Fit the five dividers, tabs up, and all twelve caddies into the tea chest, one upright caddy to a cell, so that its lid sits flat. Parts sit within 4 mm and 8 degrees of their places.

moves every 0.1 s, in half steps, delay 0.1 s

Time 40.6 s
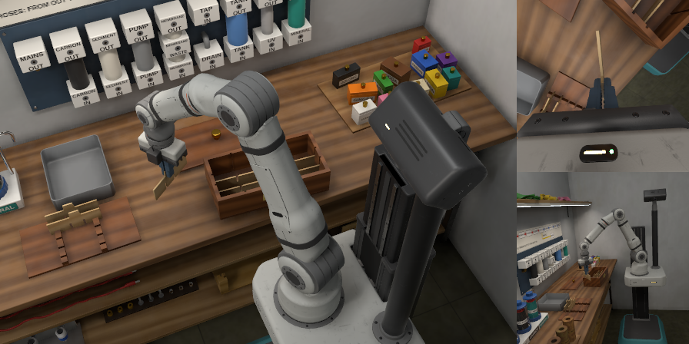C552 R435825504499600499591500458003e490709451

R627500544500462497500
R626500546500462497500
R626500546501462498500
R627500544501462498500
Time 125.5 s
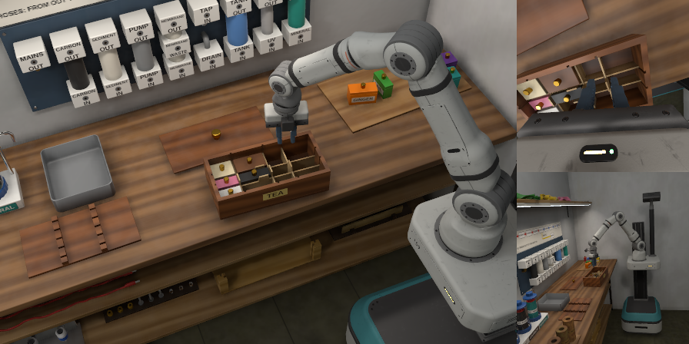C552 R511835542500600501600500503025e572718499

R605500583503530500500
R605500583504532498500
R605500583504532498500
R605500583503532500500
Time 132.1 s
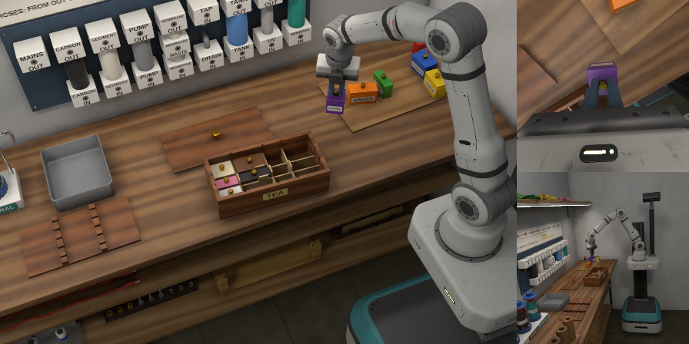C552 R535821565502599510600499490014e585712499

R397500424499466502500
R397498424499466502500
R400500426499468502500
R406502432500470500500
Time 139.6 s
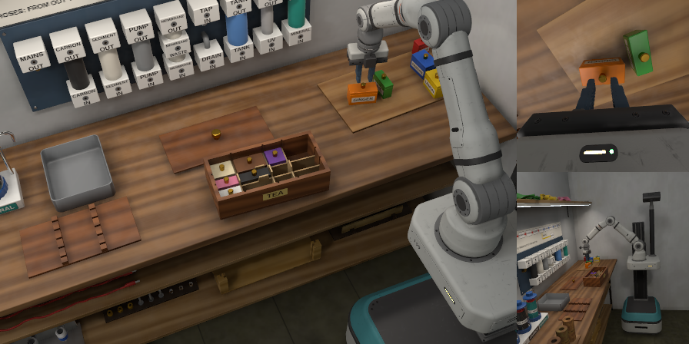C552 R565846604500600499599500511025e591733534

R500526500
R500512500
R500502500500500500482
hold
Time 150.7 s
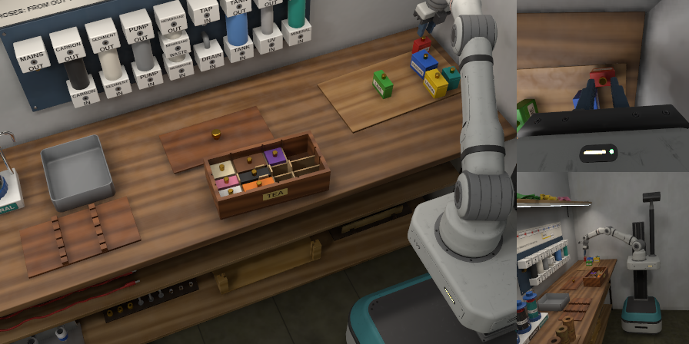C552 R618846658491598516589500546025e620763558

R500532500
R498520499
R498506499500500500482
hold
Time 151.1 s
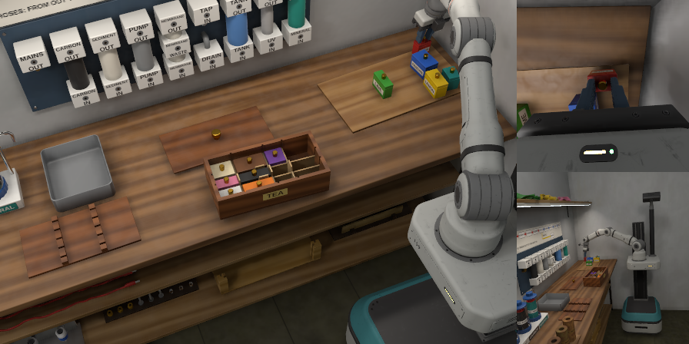C552 R618851658491598516589500546023e620765559

R500498500
hold
R500496500
R500480500
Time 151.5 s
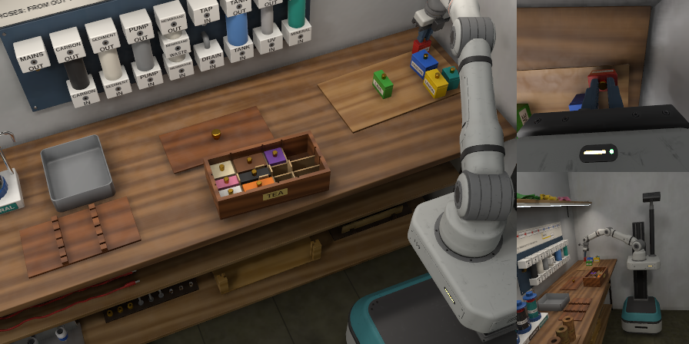C552 R618850658491598516589500546013e620765559

R500456500
R500432500
R500416497
R492404488
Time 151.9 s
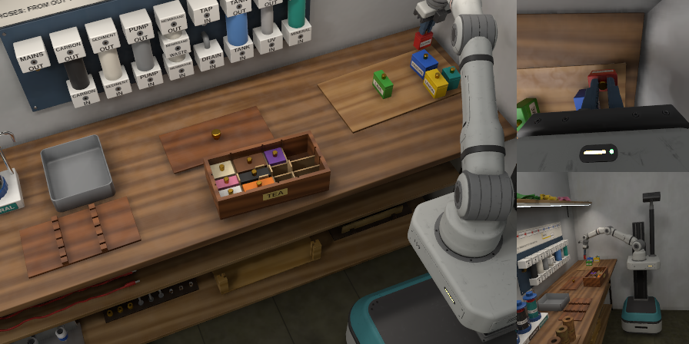C552 R618838658491598516589500546013e620760557

R479404475
R454426449500502500500
R434452424
R418476408500502500500
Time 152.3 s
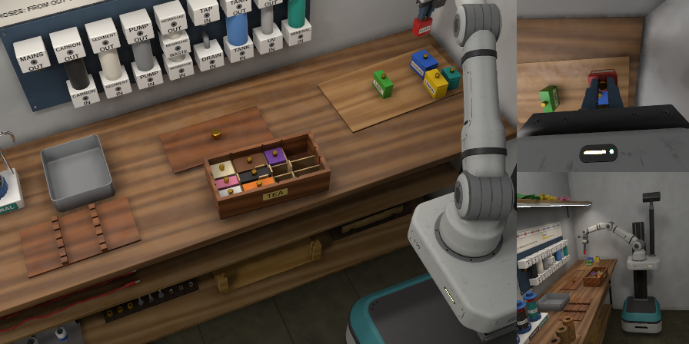C552 R609822648492598517589500545013e615743547

R415492402500504500500
R413502401
R414500400497504500500
R413498398
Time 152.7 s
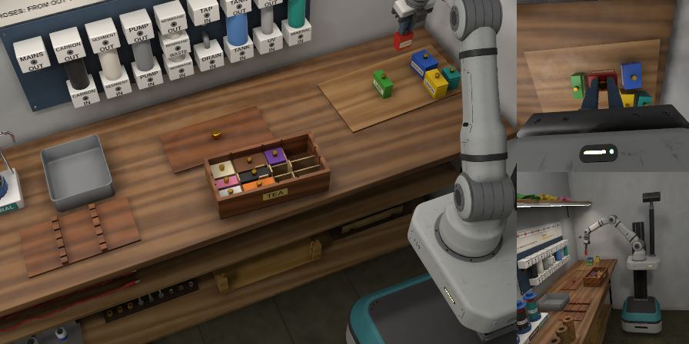C552 R591821628492598517591500542013e607727532

R412500400499502502500
R413500401500504500500
R414500400
R413500401
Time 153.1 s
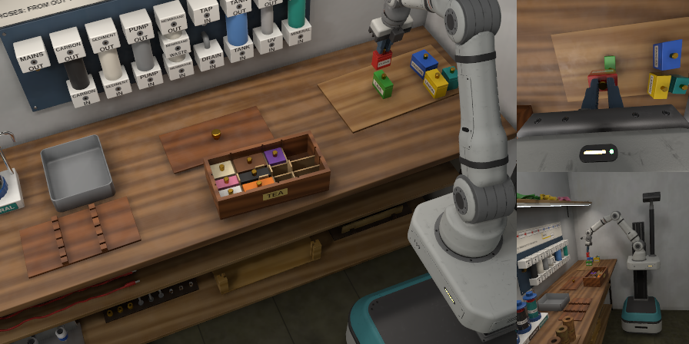C552 R573821607493598518592499540013e601718518

R413500401499502502500
R413500401499504502500
R413500401499504502500
R413498401500504500500
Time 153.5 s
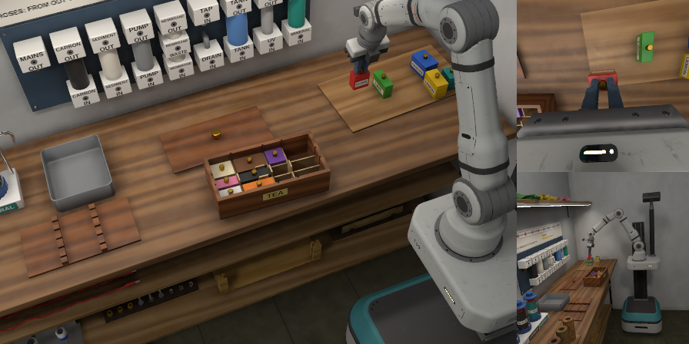C552 R554821586493598518592500538013e595713506

R413498401
R413500401499502502500
R413500401499504502500
R413500401
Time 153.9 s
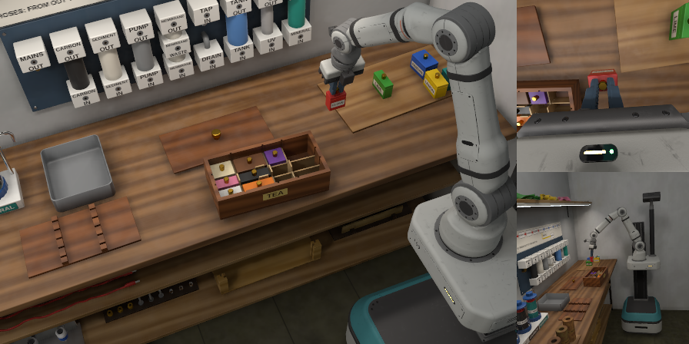C552 R536821565494598518593500536013e590710496

R412498400497502500500
R413500401497504500500
R412500403
R413500404500504500500
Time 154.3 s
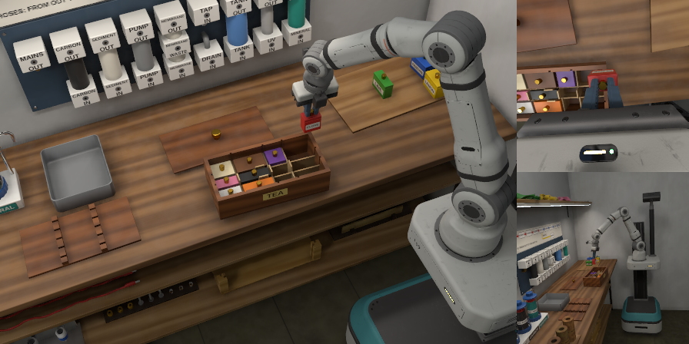C552 R520821547494598517594499534013e585710491

R418502408
R431508421499502502500
R445516438499502502500
R467524465
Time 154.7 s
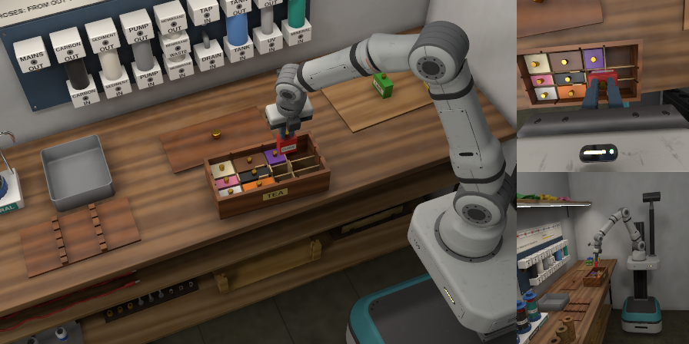C552 R502823528495598518595499531013e576712485

R487528487
R500522500
R502516501
hold
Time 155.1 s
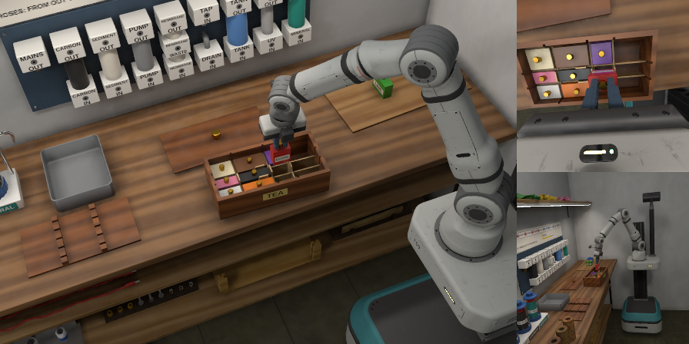C552 R501828526494598517595500531013e573714485

hold
R502498501
hold
hold
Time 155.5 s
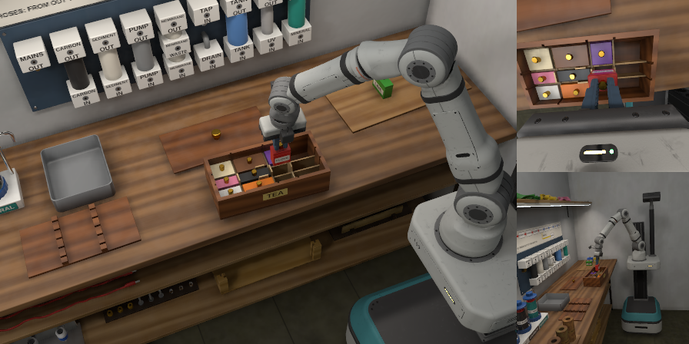C552 R501828526494598517595500531013e573714485

hold
R500504500
R497510500
R497516500
R500518500
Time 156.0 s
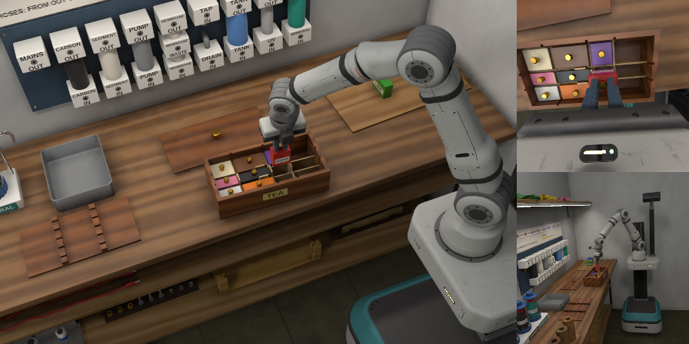C552 R500830526495598517595500531013e571715486

R501522498
R500522500
R500522500
R500522500
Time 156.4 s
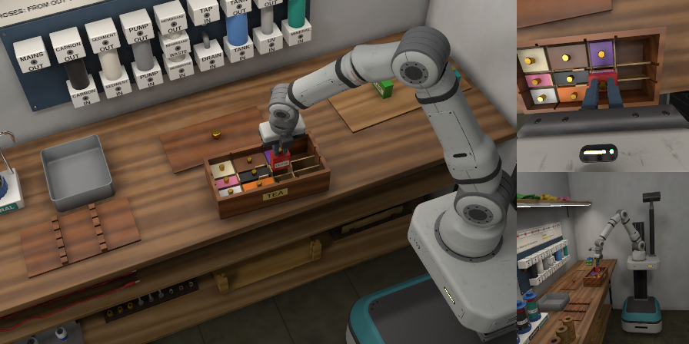C552 R500835526494598517595500531013e569716487

R500522500
R500522500
R500524500
R502524501
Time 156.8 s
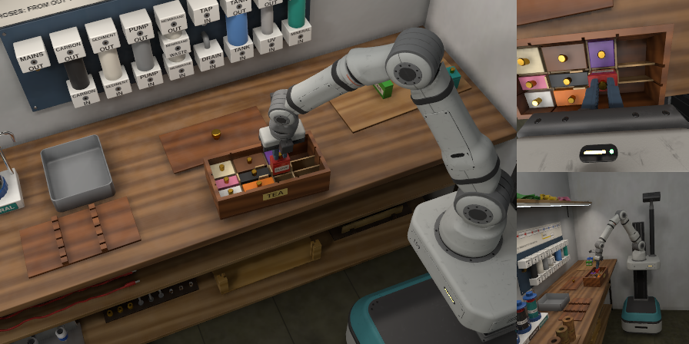C552 R500839526494598517595500531013e567718488

R500528500
R500530500
R500532500
R500530500
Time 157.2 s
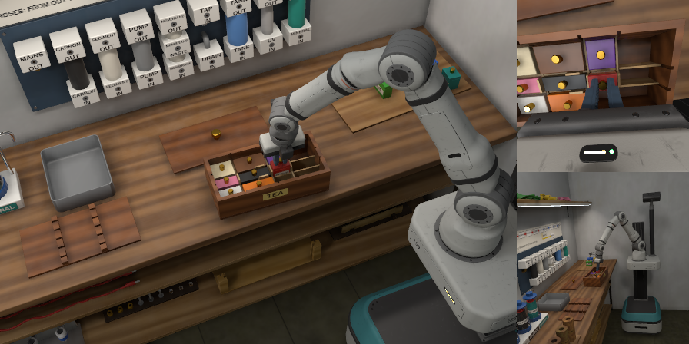C552 R501846526494598517595500531013e563720490

R500524500
R500514500
R501506498
hold
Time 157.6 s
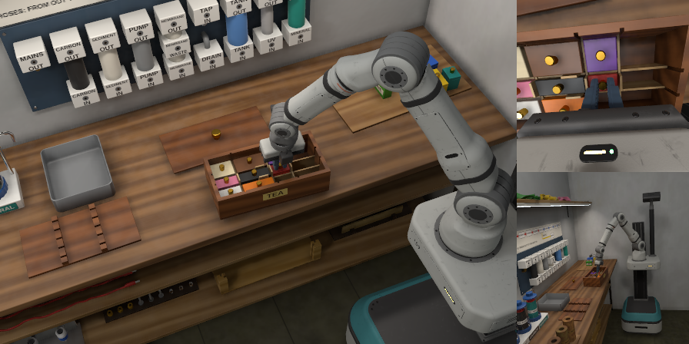C552 R500849526494598518595500531013e561722490

hold
hold
R500502500500500500512
hold
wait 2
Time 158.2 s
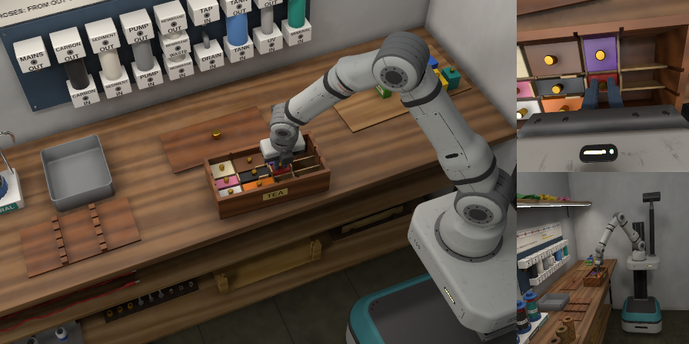C552 R501850526494598518595500531023e561722490

hold
hold
R500486500
R500460500
R512440510500504500500
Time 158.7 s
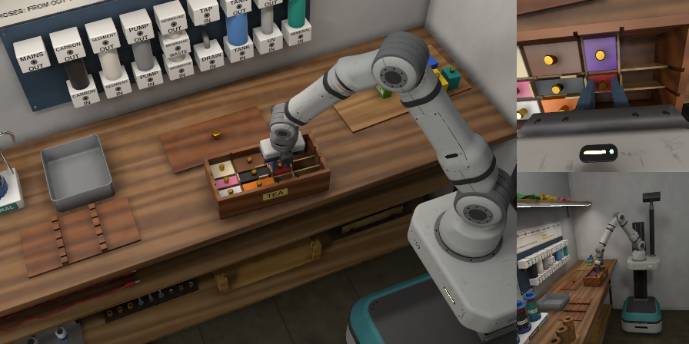C552 R501848526494598518595500531025e563720490

R531432529498510499500
R556446552498518499500
R575470573496526499500
R590490586496530499500
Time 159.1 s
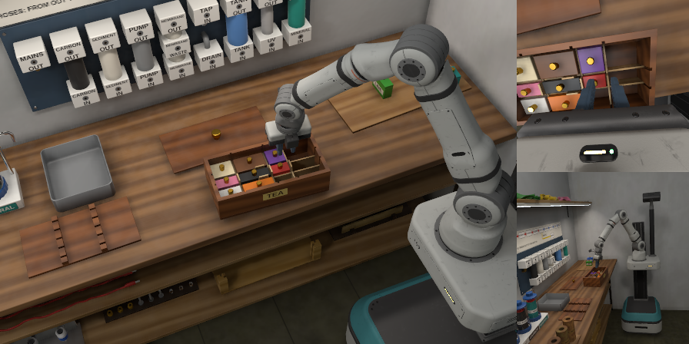C552 R509836534496598517597500522025e573715491

R595498592496532499500
R598500592496534499500
R598502592496534499500
R598502592496534499500
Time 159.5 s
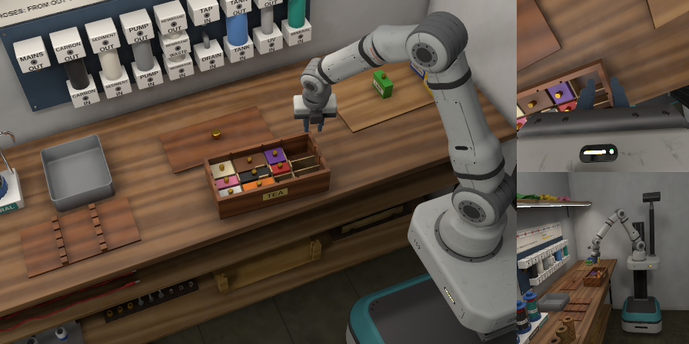C552 R529835553500599513600500499025e581714499

R596500591497532500500
R596500591497532500500
R595502592497534500500
R595502592496534499500
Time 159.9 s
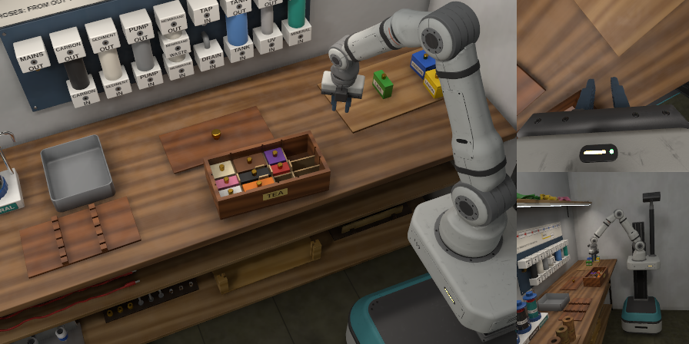C552 R549835572502599510597500475025e589716509

R595500592496534499500
R596500591497532500500
R595502592497532503500
R595502592497534503500
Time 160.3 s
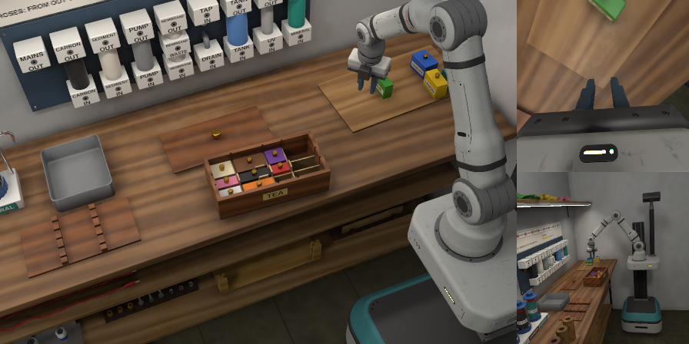C552 R569836591503600506588500452025e596720520

R595500592496534502500
R595500592497532500500
R595500592499532502500
R593500591497534503500
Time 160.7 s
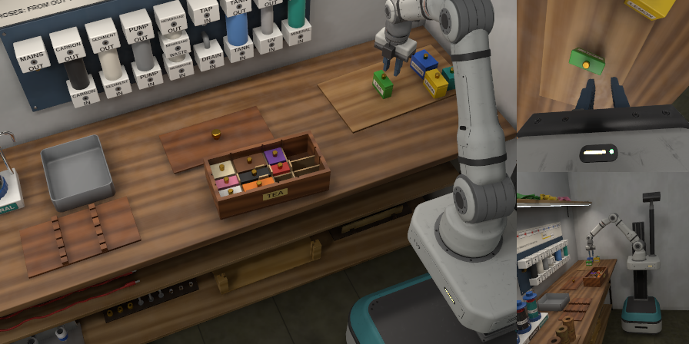C552 R590836610503600502574500433025e605728532

R593500591497534503500
R589504587499532502500
R582506582499528502500
R564512564499522502500
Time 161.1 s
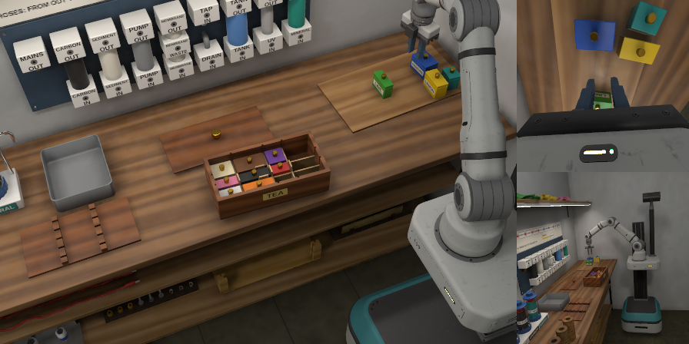C552 R609837628500600500556500417025e614740545

R542524540499514502500
R519530518502508501500
R506526508
R500516503
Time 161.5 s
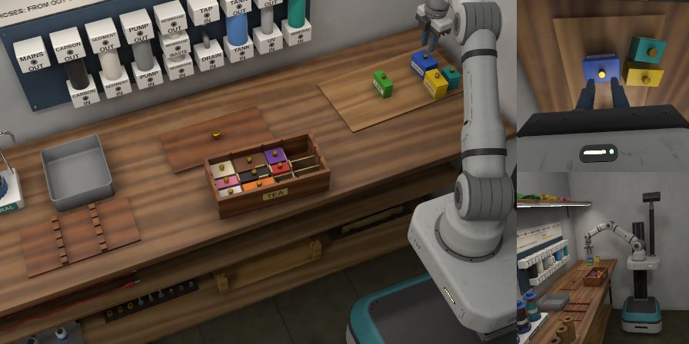C552 R617842636499600499548500412025e617747550

R498506499
hold
hold
hold
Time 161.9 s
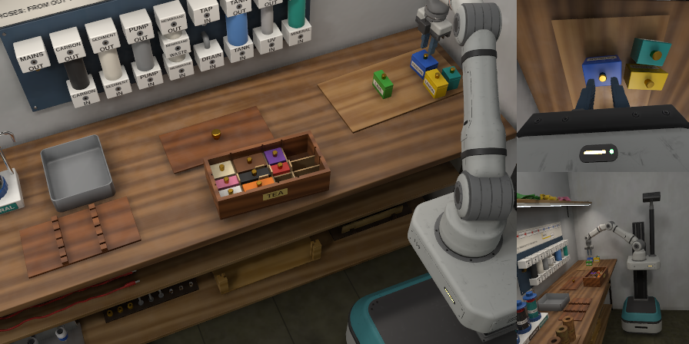C552 R617843636499600500548500412025e617747550

R499516502
R499532502
R500540500
R498532499
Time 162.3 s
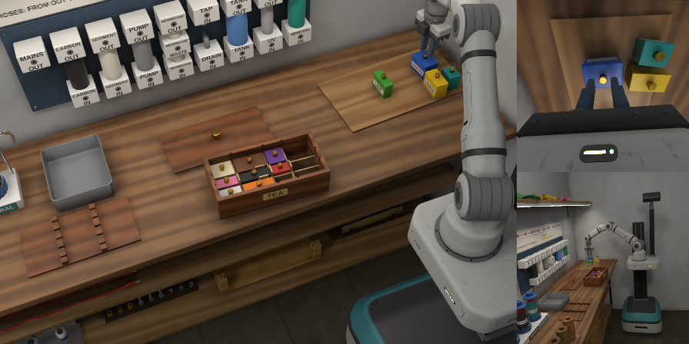C552 R617847636499600500548500412025e617750551

R498518499
R500506500500500500481
hold
hold
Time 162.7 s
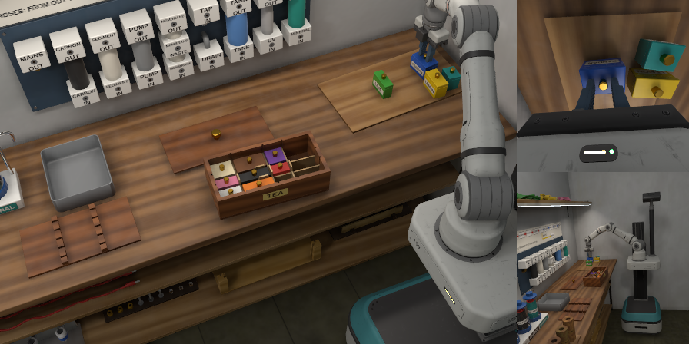C552 R617851636499600500548500412019e617751552

hold
R500496500
R498478499
R498456499
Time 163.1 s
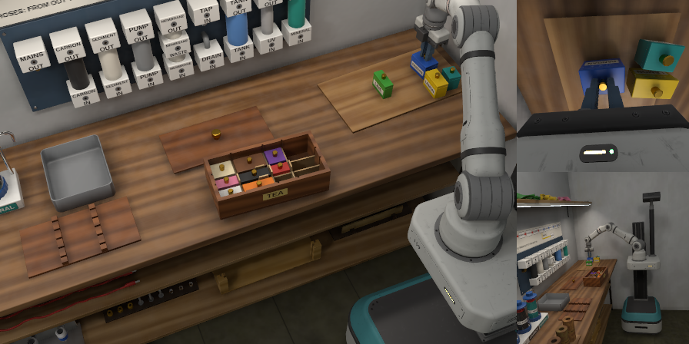C552 R617850636499600499548500412014e617750552

R500428500
R498412499
R489402488500496500500
R472406474500488500500
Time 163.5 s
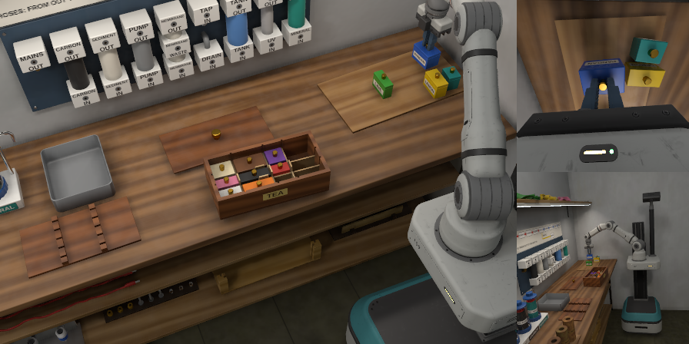C552 R617835636499600500548500412014e617743547

R446428449500478500500
R423456427500470500500
R406480413500464500500
R401492409498462499500
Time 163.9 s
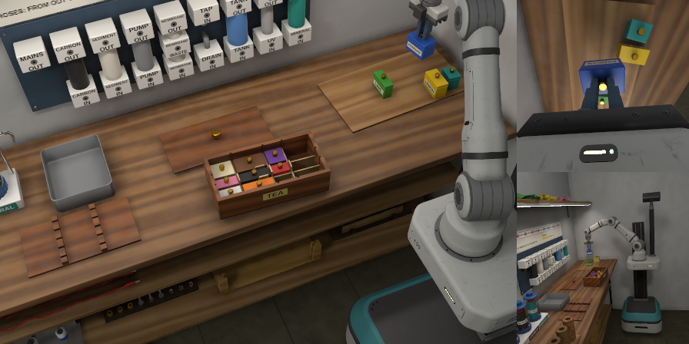C552 R604822624499600500562501422014e610729535

R400500408497462500500
R401500407499462502500
R401500407499462502500
R402498408500462500500
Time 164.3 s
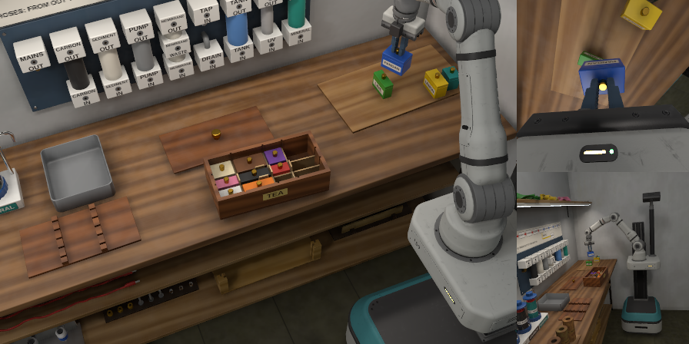C552 R583821605500600500582500442014e602720522

R401500409500460500500
R400500408499460502500
R400498408499462502500
R401498409500462500500
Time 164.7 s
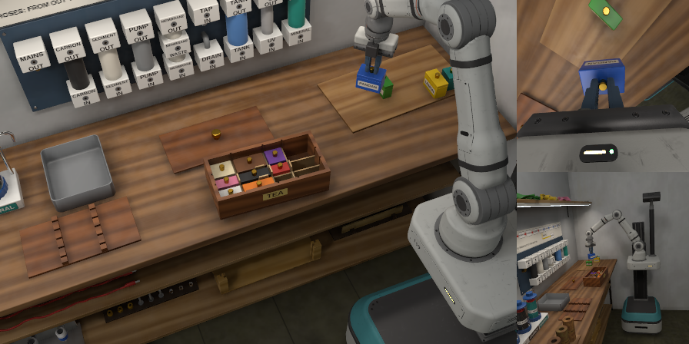C552 R562822586500600499595500468014e595715511

R401498409500462500500
R400500408497462500500
R401500409497462500500
R401500409499462502500
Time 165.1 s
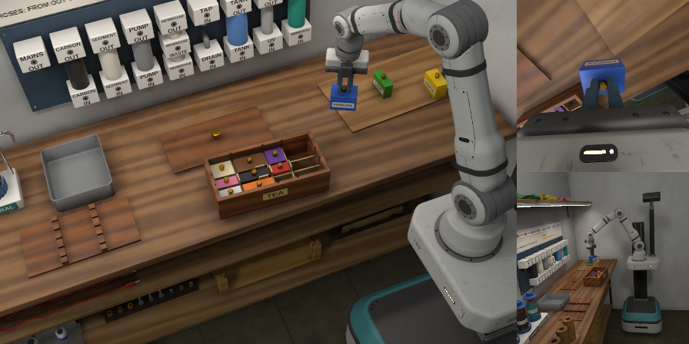C552 R541821567500600499600500495014e587713502

R403500411499462502500
R406502413500462500500
R417508425500468500500
R432514441499474502500
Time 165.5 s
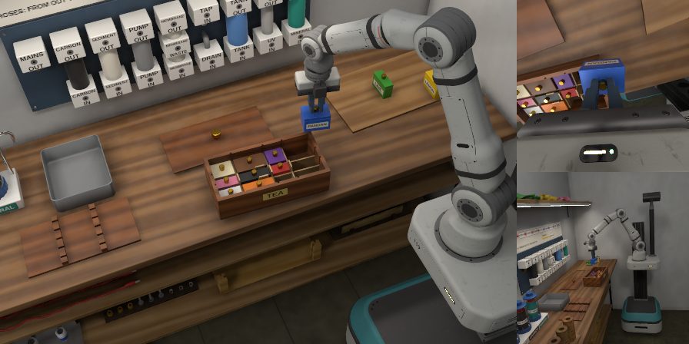C552 R523822551501600499598499520014e582713497

R460522467499486502500
R485526490
R498524499500500500500
R502516501
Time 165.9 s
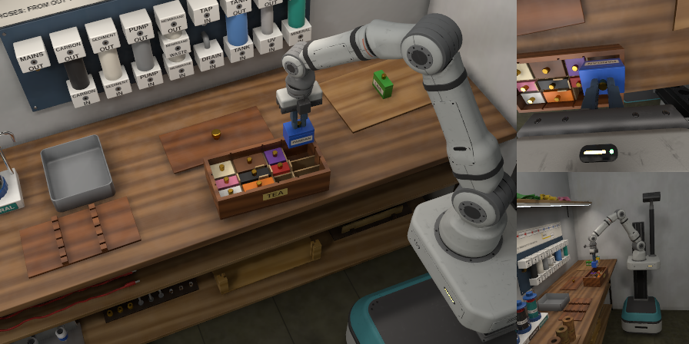C552 R513827542501600499595500531014e575716496

R500508500
hold
hold
hold
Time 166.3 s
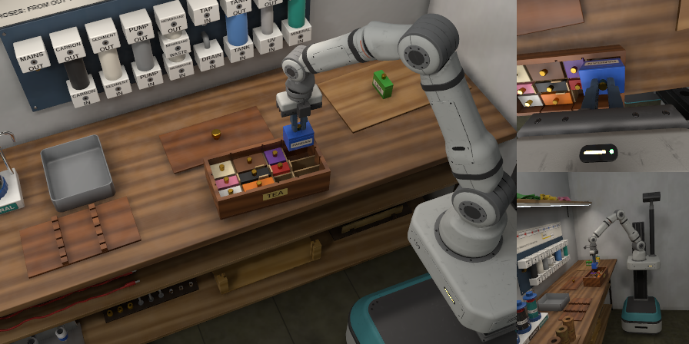C552 R513828542501600499595500531014e575716497

R500504500
R502510501
R500516500
R500518500
R500520500
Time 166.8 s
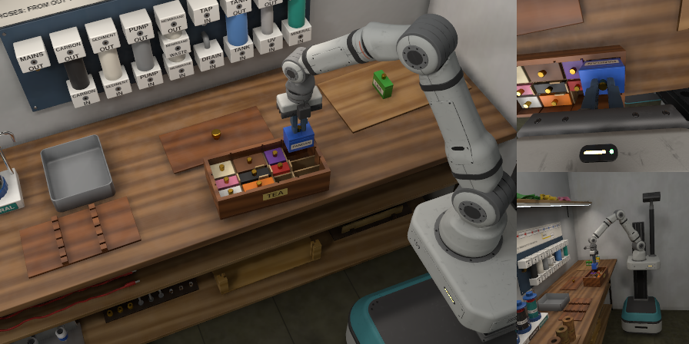C552 R513831542501600499595500531014e574717498

R500522500
R500522500
R500520500
R500520500
